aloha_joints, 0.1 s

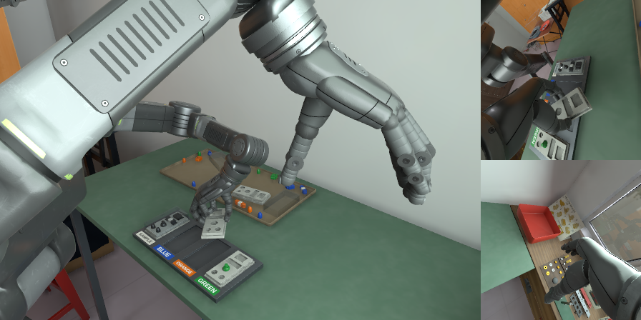R joints 120 32 -79 75 -101 93 -138, 581 -179 472, 0 0 -100, 100 0 0, 96, tips 15 -12 123, 21 106 124, 4 106 125, -13 107 122, -28 104 102. L joints 58 55 -63 107 99 -111 -123, 326 278 83, 5 -2 -100, 100 8 5, 46, tips 15 -17 125, 24 -78 126, 6 -78 126, -10 -43 56, -22 -42 51. Torso joints 253. Base. Camera 529 -522 661, -14 88 -45, 99 14 -3
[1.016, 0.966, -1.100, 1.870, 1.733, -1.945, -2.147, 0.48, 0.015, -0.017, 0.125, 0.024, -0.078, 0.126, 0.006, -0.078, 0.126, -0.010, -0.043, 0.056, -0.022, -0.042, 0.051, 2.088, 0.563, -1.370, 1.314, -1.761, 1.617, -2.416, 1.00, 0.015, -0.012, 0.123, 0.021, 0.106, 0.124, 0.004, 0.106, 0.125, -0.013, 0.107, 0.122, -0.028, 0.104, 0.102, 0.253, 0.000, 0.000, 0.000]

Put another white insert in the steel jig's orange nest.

[1.171, 0.888, -1.316, 1.929, 1.713, -1.959, -2.301, 0.32, 0.016, -0.032, 0.122, 0.024, -0.070, 0.125, 0.006, -0.071, 0.124, -0.010, -0.043, 0.056, -0.021, -0.041, 0.051, 2.089, 0.563, -1.370, 1.313, -1.760, 1.617, -2.416, 1.00, 0.015, -0.012, 0.123, 0.021, 0.106, 0.124, 0.004, 0.106, 0.125, -0.013, 0.107, 0.122, -0.028, 0.104, 0.102, 0.253, 0.000, 0.000, 0.000]
